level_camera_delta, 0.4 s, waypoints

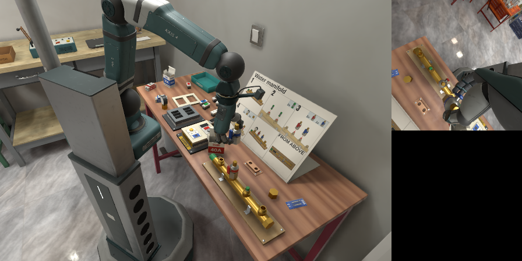R 123 485 591, 47 80 38, -62 60 -50, 42, tips 15 17 124, 21 74 126, 4 75 125. Base. Camera 721, 0 62 78, 100 1 0

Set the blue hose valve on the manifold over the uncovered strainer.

R530510420499514500486t501508500i499493499m500495499 B500500500
